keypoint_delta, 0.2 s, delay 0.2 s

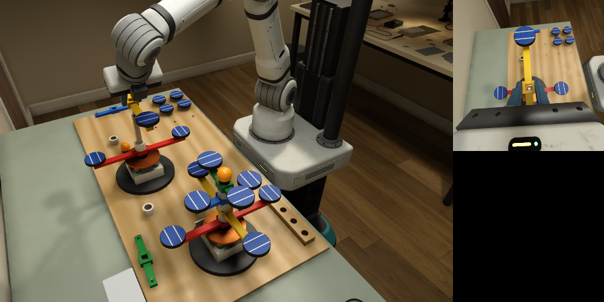R -222 407 703, -30 81 51, 86 0 50, 25. Camera 1508, 0 63 78, 100 0 0

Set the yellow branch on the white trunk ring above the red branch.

R500519500521501512478501487
